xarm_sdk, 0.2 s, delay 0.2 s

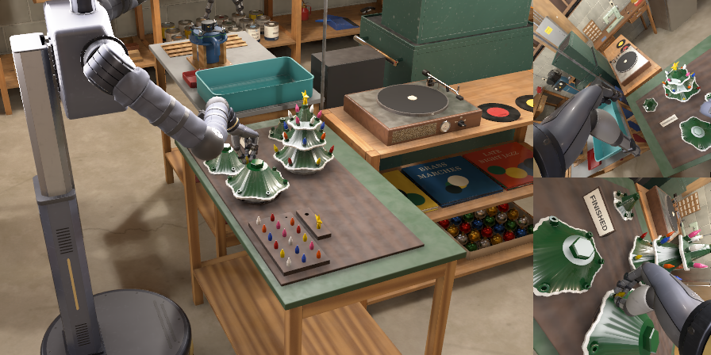R 507 2 881, 2 -33 -94, 89 44 -14, 4, tips 15 37 124, 24 55 125, 6 57 125, -10 43 57, -22 41 51. L 520 241 1308, 0 0 -100, -100 0 0, 96, tips 15 12 123, 21 -106 124, 4 -106 125, -13 -107 122, -28 -104 102. Base. Camera -143 -1928 2037, 30 80 -52, 94 -35 -1
right.set_servo_cartesian([506.7, 1.6, 880.9, -171.8, 17.7, 118.7])
right.set_gripper_position(33)
right.move_thumb(15.1, 37.0, 123.6)
right.move_index(24.1, 54.6, 125.2)
right.move_middle(6.1, 56.9, 124.9)
right.move_ring(-9.7, 42.6, 56.5)
right.move_little(-22.0, 41.4, 51.4)
left.set_servo_cartesian([520.3, 241.4, 1308.1, 179.9, 0.0, -90.0])
left.set_gripper_position(850)
left.move_thumb(15.1, 12.0, 123.1)
left.move_index(21.1, -105.7, 124.2)
left.move_middle(4.0, -106.2, 125.3)
left.move_ring(-12.5, -106.9, 121.5)
left.move_little(-28.1, -104.4, 102.2)
base.move(0.0, 0.0, 0.0)

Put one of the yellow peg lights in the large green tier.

right.set_servo_cartesian([506.3, 0.7, 878.9, -171.9, 17.7, 118.7])
right.set_gripper_position(3)
right.move_thumb(15.2, 42.8, 122.0)
right.move_index(22.6, 51.3, 124.1)
right.move_middle(6.0, 53.0, 123.4)
right.move_ring(-9.8, 42.7, 56.4)
right.move_little(-21.4, 41.6, 52.1)
left.set_servo_cartesian([520.3, 241.1, 1308.2, 180.0, 0.0, -90.0])
